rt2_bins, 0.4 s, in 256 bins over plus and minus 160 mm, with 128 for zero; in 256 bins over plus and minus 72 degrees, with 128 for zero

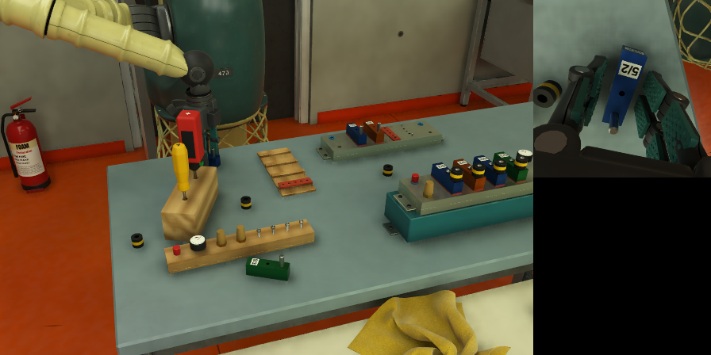R 498 -129 25, 0 0 -100, -74 67 0, 42. Base. Camera 1681 -320 677, -82 25 -52, 30 95 -2

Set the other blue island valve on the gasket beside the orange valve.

0 129 128 127 128 128 128 250 128 128 128
